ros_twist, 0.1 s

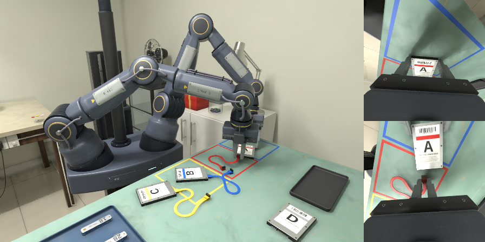R 389 306 880, -12 13 -98, 77 64 -1, 13. L 320 415 867, 22 -27 -94, 77 64 0, 69. Camera 882 -207 1262, -81 47 -35, 50 86 -1

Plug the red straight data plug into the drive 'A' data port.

right_twist: {linear: {x: -0.012, y: 0.019, z: -0.030}, angular: {x: 0.00, y: 0.00, z: 0.00}}
right_gripper: {position: 0.000}
left_twist: {linear: {x: 0.000, y: 0.000, z: 0.000}, angular: {x: 0.00, y: 0.00, z: 0.00}}
left_gripper: {position: 0.059}
